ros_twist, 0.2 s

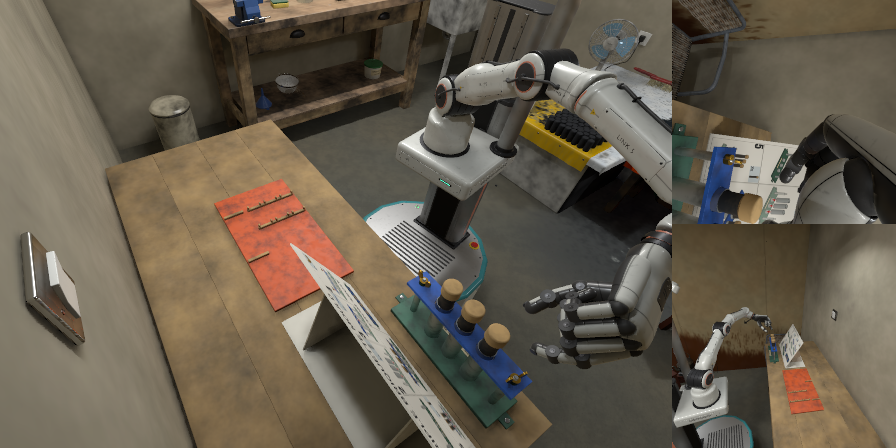R 623 545 242, 44 -63 -64, 82 57 0, 32, tips 21 30 177, 22 103 178, 9 62 106, -14 57 94, -30 55 85. Base. Camera 1067 513 782, -47 -48 -74, -74 68 3

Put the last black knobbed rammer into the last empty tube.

twist: {linear: {x: -0.018, y: 0.030, z: 0.145}, angular: {x: 0.00, y: 0.00, z: 0.00}}
gripper: {position: 0.031}
thumb: {thumb_x: 0.000, thumb_y: 0.000, thumb_z: 0.000}
index: {index_x: 0.000, index_y: 0.000, index_z: 0.000}
middle: {middle_x: 0.000, middle_y: 0.000, middle_z: 0.000}
ring: {ring_x: 0.000, ring_y: 0.000, ring_z: 0.000}
little: {little_x: 0.000, little_y: 0.000, little_z: 0.000}
cmd_vel: {linear: {x: 0.000, y: 0.000}, angular: {z: 0.00}}
